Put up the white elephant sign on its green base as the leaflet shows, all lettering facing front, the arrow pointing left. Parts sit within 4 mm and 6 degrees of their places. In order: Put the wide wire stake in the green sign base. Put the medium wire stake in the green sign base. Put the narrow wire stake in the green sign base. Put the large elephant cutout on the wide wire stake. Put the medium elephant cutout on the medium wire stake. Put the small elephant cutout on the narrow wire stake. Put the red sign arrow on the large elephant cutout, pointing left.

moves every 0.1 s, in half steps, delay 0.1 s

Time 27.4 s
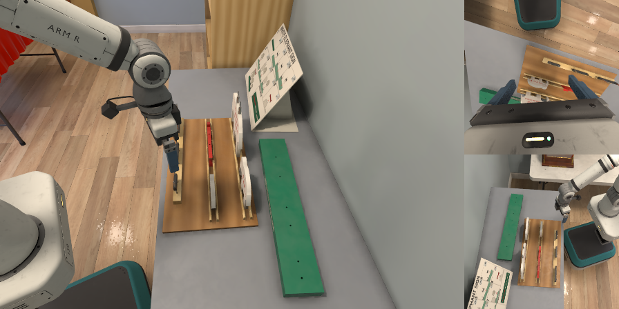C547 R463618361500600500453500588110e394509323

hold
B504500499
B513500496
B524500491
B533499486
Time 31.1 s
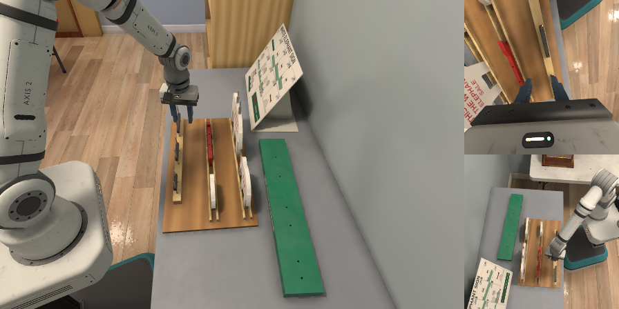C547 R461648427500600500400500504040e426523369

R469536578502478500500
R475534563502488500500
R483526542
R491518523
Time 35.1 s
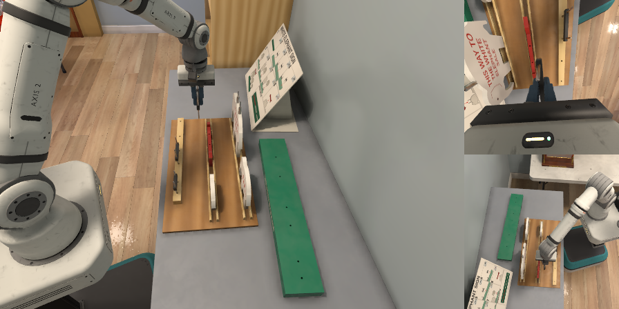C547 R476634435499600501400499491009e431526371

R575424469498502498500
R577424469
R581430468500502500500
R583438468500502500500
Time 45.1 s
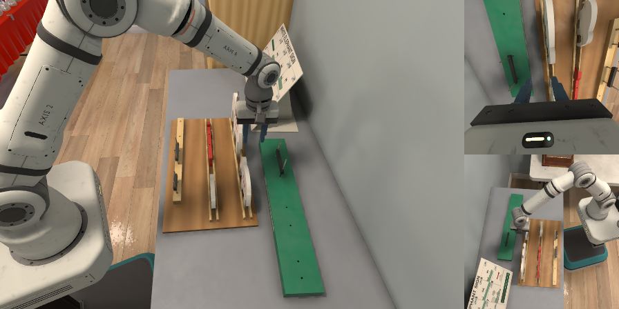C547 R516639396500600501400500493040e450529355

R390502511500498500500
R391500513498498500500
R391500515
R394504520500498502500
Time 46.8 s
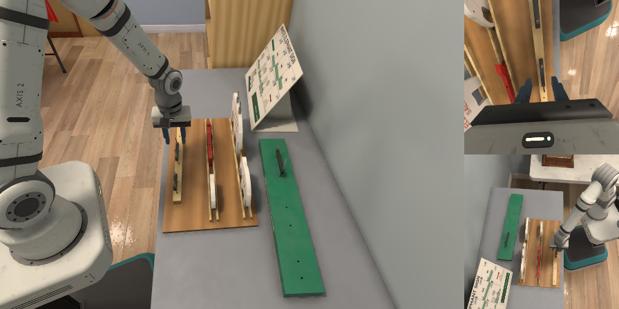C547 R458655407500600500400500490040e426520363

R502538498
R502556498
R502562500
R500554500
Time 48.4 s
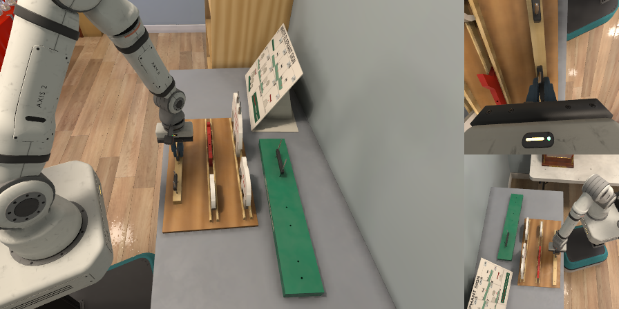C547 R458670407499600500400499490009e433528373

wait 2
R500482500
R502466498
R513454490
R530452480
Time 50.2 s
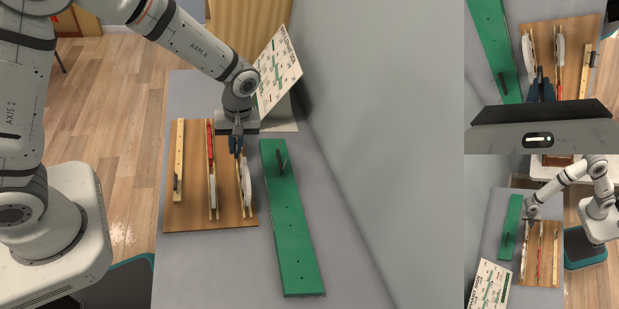C547 R508633377500600501400500492009e439519345

R596510441500502500500
R594530441
R588546443498502498500
R584560446
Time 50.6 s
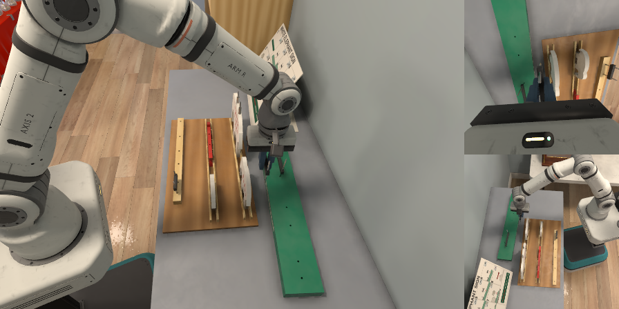C547 R528636365499600501400499494009e452526341

R577570451500502498500
R569576456
R553576468
R534570480
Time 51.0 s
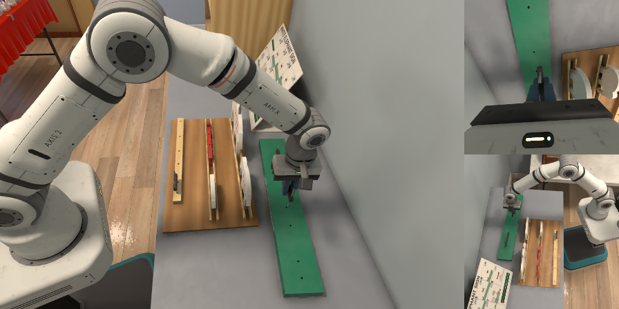C547 R543651355499600501400499495009e467538339

R515552490
R504534498
hold
R498506502
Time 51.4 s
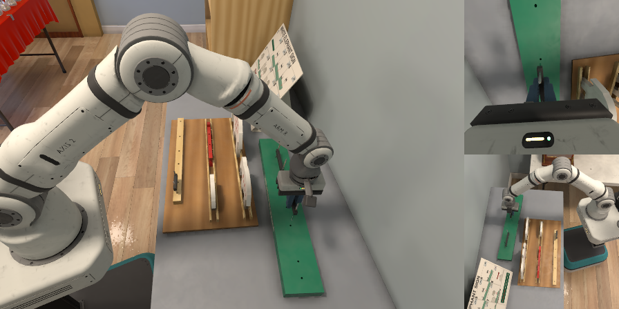C547 R546661353500600501400500495009e474545338

hold
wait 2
R500500498
R499504494
R499508492
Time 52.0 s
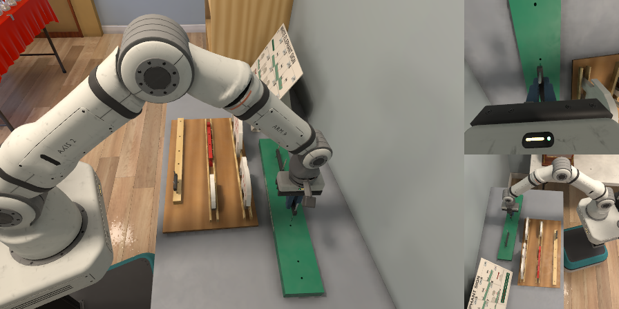C547 R546661353500600501400500495009e474545338

R499508494
R500508496
R500508496
R500510496
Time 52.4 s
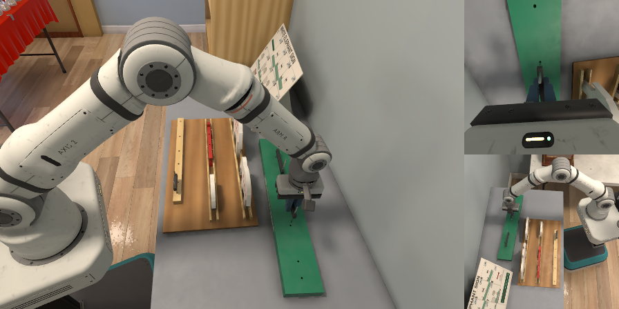C547 R546663352500600501400500495009e475546338

R500510498
R500510500
R500510500
R500512500
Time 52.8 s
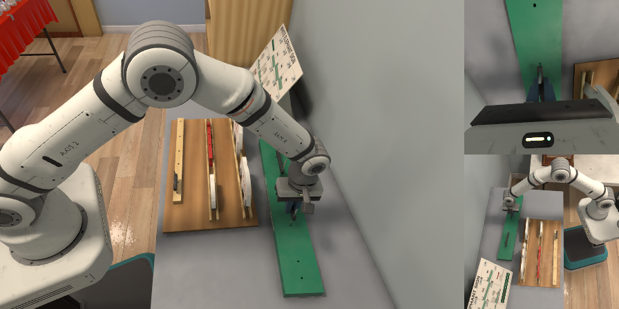C547 R546665351500600501400500495009e476547338

R500512500
R500512500
R500510500
R500510500
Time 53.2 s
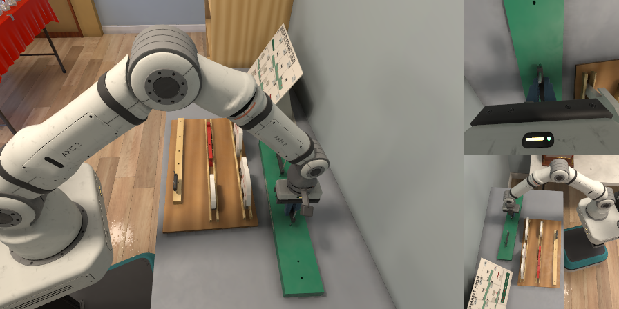C547 R546668351500600501400500495009e477549338

R500510500
R500512500
hold
hold
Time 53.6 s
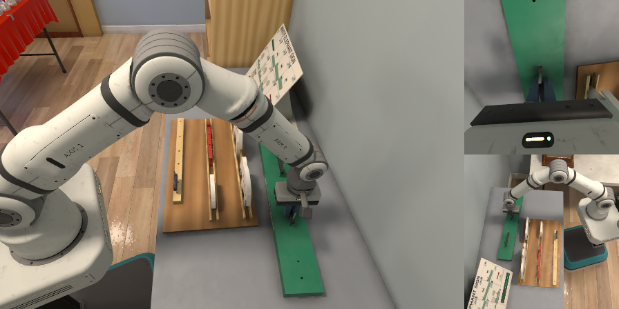C547 R546670351500600500400500495009e478550338

R500500500
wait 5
R500500500500500500531
hold
hold
R498500500
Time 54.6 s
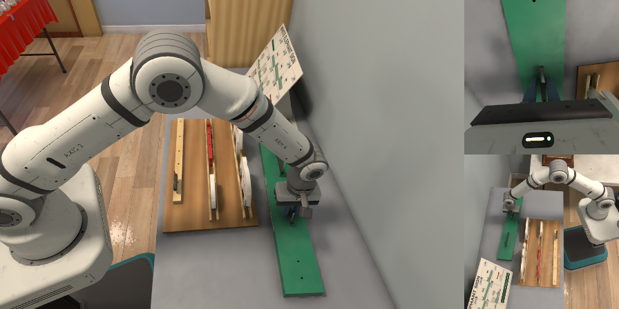C547 R546670351500600500400500495028e478550338

hold
hold
R500490500
R500472500
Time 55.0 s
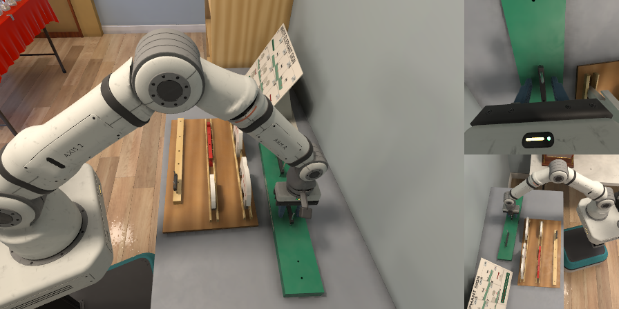C547 R546670351500600500400500495040e478550338

R500446500
R498420500
R492404503
R481398506
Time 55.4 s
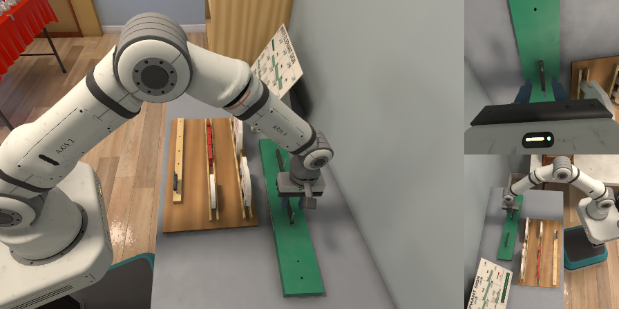C547 R546655352500600500400500495040e471542337

R463408512
R442428519500498500500
R422452525
R406474527500498502500
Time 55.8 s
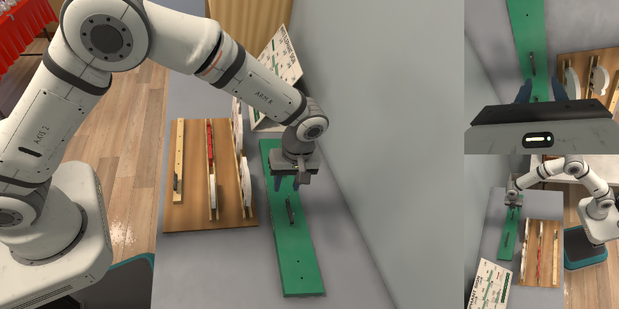C547 R537640354500600501400501494040e462533337

R397492528500498502500
R393504529
R393510529500498500500
R394514526
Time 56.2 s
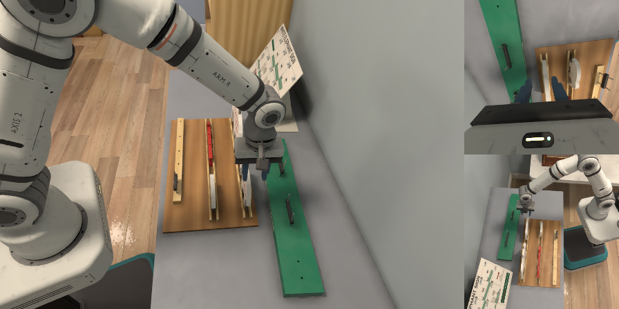C547 R515639360500600500400500493040e448522338

R394516526500498502500
R394518526500498502500
R396520526500498502500
R396522526
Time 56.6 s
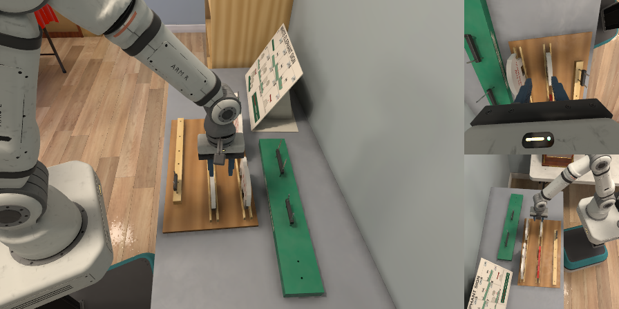C547 R491643367500600500400500491040e433516340

R396524526500498502500
R396526526
R404528525
R420532523
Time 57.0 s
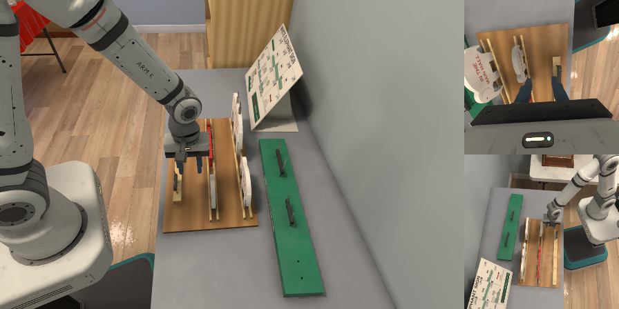C547 R472648371500600500400500490040e427514342

R442532521
R467528514
R487518506
R498508500
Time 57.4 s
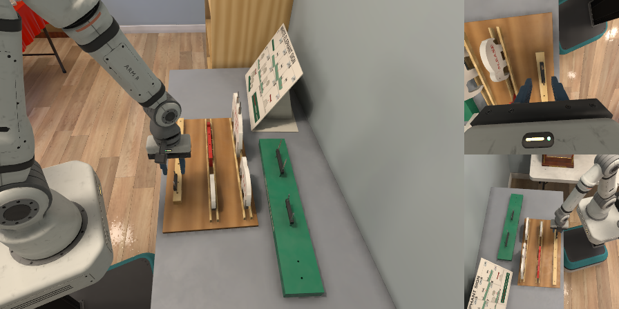C547 R461654375500600500400500490040e425514346

R500502500
hold
hold
hold
R502518498
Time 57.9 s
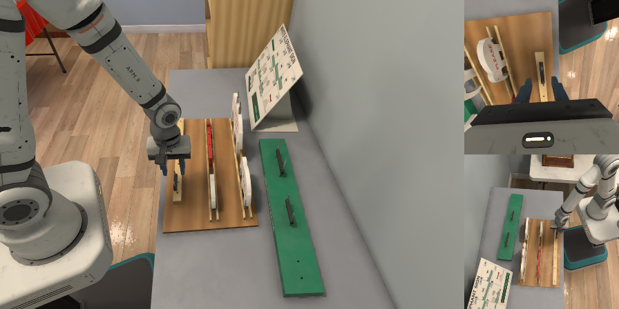C547 R461655375499600500400499490040e426515347

R502538498
R502556498500498500500
R502562500
R500554500
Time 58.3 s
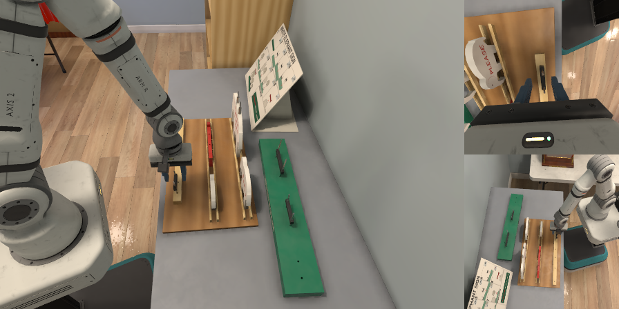C547 R461663375499600500401499490040e432518351

R500538500
R498520500
hold
R500500500
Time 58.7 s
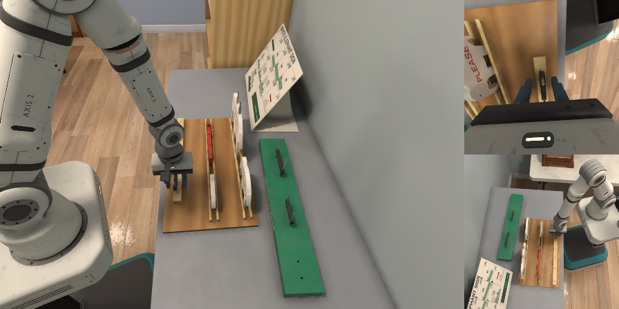C547 R461671375499600500401499490040e439523357

R500498500500500500460
hold
hold
hold
hold
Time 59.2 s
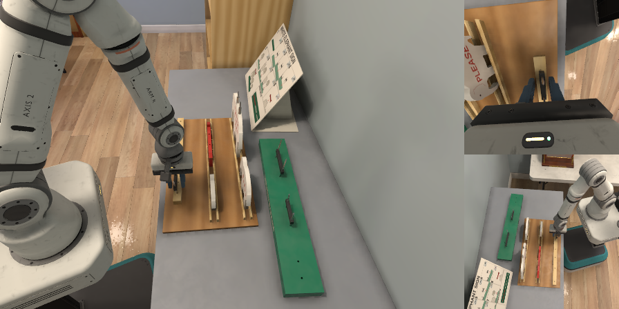C547 R461670375499600500401499490019e439523357

hold
hold
hold
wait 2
R500484500
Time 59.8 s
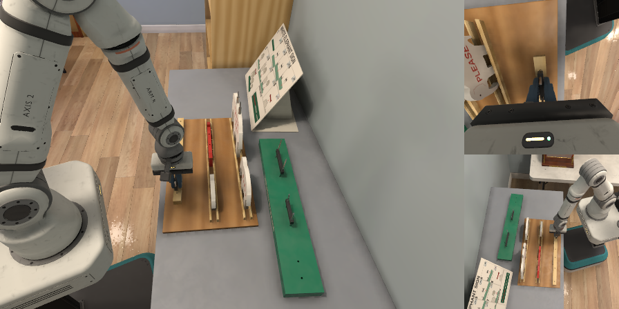C547 R461670375499600500401499490009e439523357

R502466498
R509448491
R520438482
R540430465500502500500
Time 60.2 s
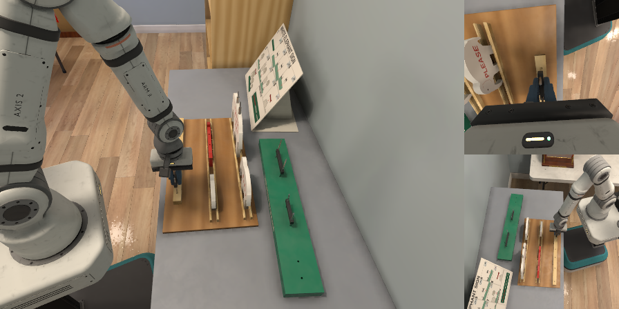C547 R463662374499600500401499489009e432517350

R559428451
R572434443
R577442439
R581454436498502498500
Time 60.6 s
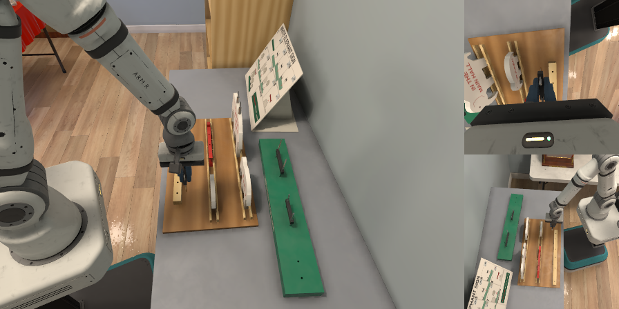C547 R475648364499600501400499490009e427513338

R587462434
R591474433
R593482433500502500500
R593492433
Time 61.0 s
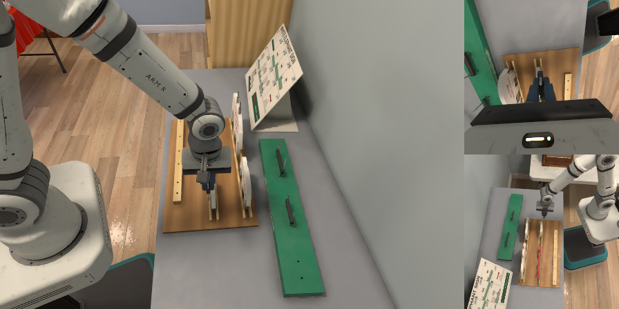C547 R491641352500600501400500491009e431514333

R595500435498502500500
R595510437498502498500
R595516437
R595522437500502498500
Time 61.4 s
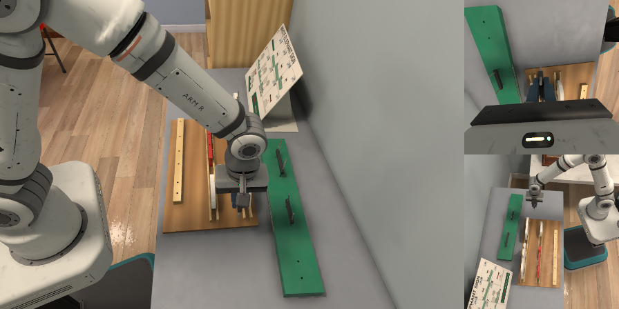C547 R512641336499600501400499493009e446520328

R596526441
R594532443498502500500
R594536445
R591540447500502498500
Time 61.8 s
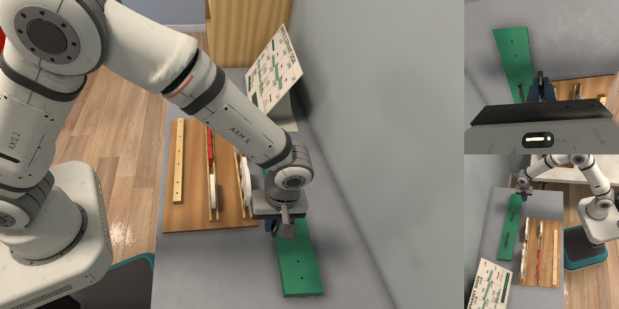C547 R530646325499600501400499494009e458528324

R581544454
R559546467
R536548480
R517540492
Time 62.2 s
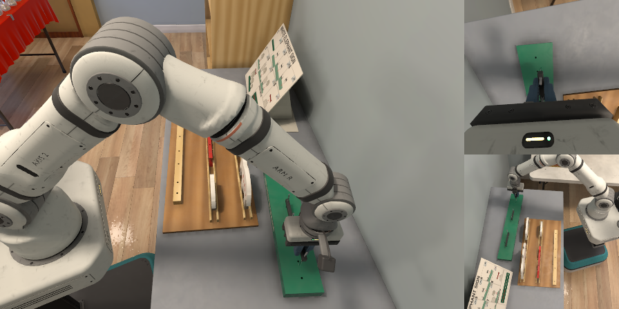C547 R547656315499600501400500495009e473543319

R506530499
R500514502
hold
hold
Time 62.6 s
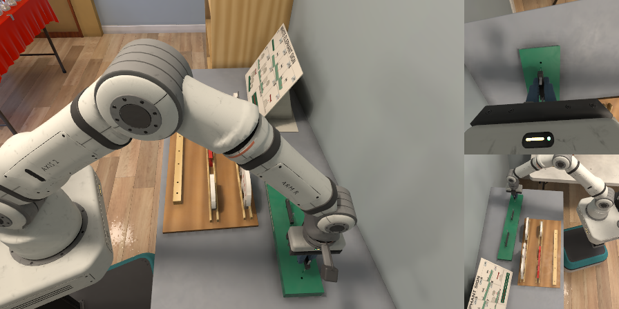C547 R548661315500600500400500495009e475545319

hold
R500500500
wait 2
R500500498
R501504494
R501506492
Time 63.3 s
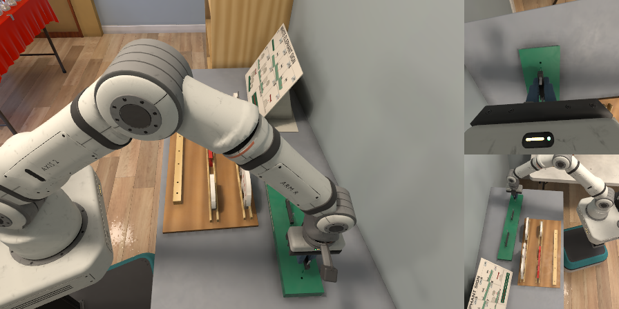C547 R548661315500600500400500495009e475545319

R501508492
R501508494
R499508494
R500508496
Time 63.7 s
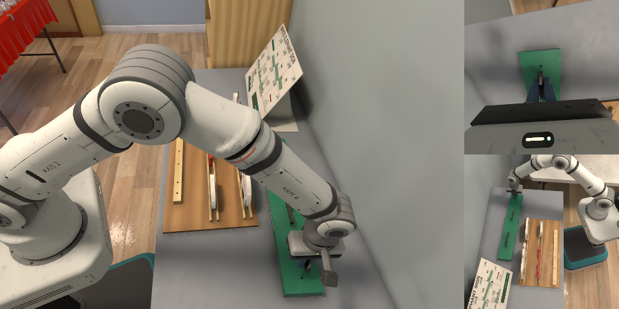C547 R549663313500600501400500495009e476546318

R500510498
R500512500
R500512500
R498510500
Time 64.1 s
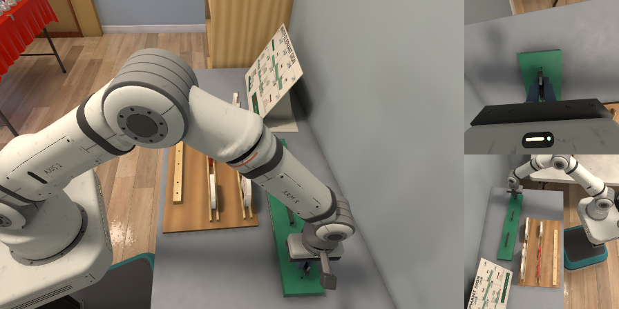C547 R549665313500600500400500495009e477547317

R500510500
R500512500
R500512500
R500510500
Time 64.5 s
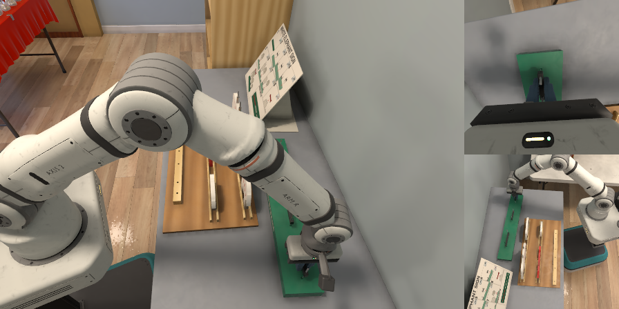C547 R549668313500600500400500495009e478549317

R500510500
R500512500
hold
R500504500
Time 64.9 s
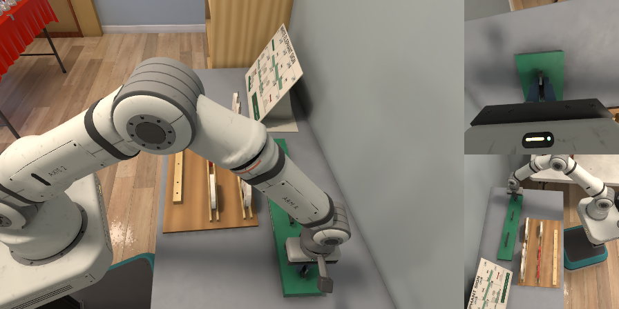C547 R549670313500600500400500495009e479550317

hold
hold
R500502500500500500531
hold
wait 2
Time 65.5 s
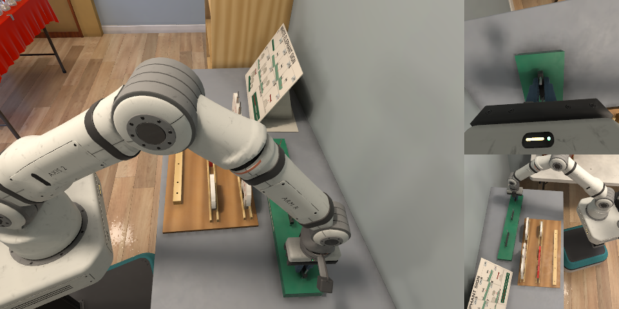C547 R549671313500600500400500495018e479550317

hold
hold
hold
hold
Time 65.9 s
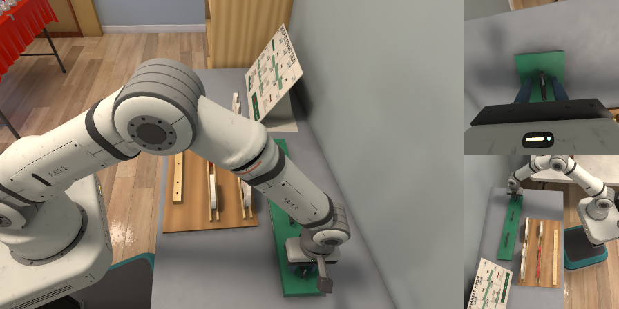C547 R549671313500600500400500495040e479550317

R498494500
R500478500
R500456502
R499434508
R499422522
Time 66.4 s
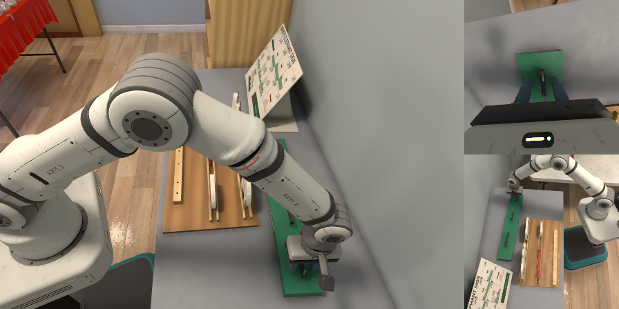C547 R549664313500600500400500495040e476546318

R494428551
R487440578
R479452595
R474460602500498502500
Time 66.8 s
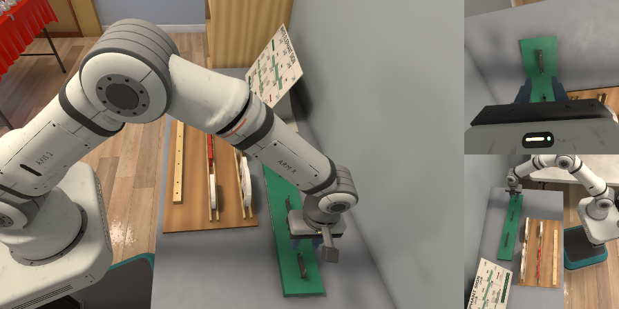C547 R547652323500600500400500495040e471540323

R470466602
R466468603500498500500
R464468603
R462468603502498500500
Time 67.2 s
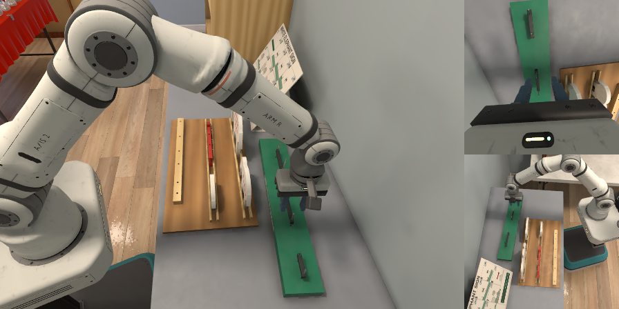C547 R540643347500600500400500493040e462533335

R461470601
R459468599500498502500
R457468600
R457468600500498500500
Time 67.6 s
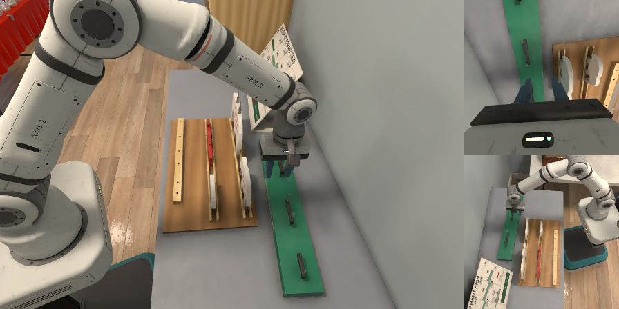C547 R533637365500600500400500492040e457530342

R457470600502498500500
R455468598
R455468600
R455470600500498500500
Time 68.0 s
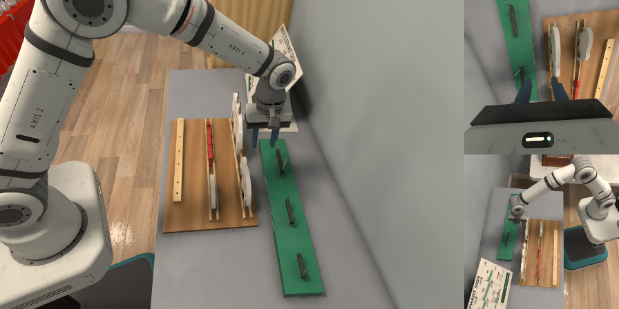C547 R523630389500600500400500491040e449527352

R455470600
R455470598
R455470600502498502500
R457476598
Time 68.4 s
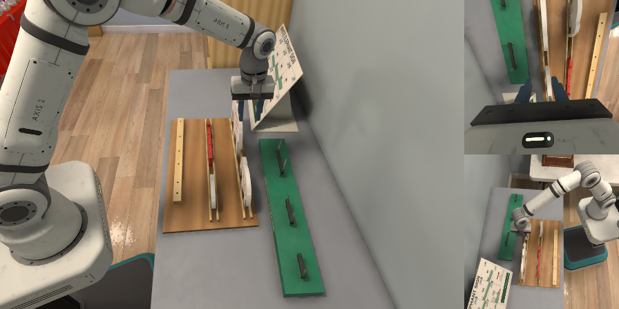C547 R514624407500600500400500490040e445527358

R464482589
R470490574500500500500
R482498550
R493504529
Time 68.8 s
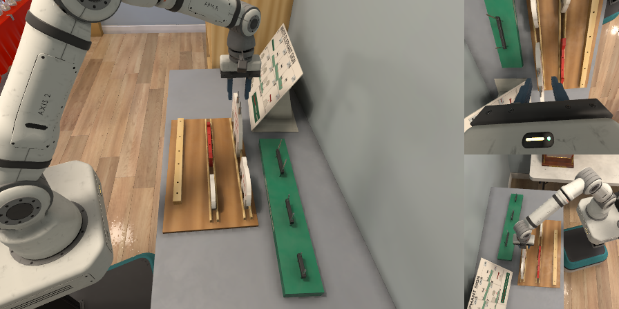C547 R506620425500600500401500490040e443529366

R499504512
hold
hold
R500500498
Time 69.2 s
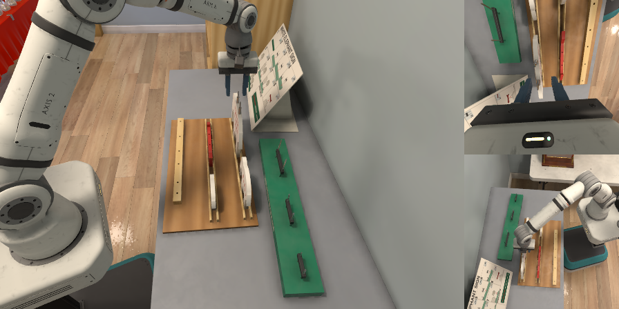C547 R505621429500600500401500490040e443531368

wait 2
R502502500
R508514501
R514530502
R514548500
